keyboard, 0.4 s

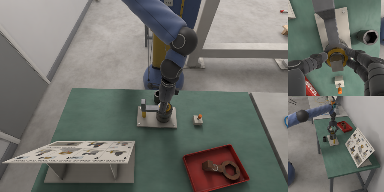R 87 645 373, -1 100 -1, 28 1 96, 45, tips 0 -32 175, 15 32 177, -15 39 178. Base. Camera 1634, -2 83 56, 100 2 0

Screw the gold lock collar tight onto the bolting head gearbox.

> d1 w1 e13 x26 middle 0 1 0
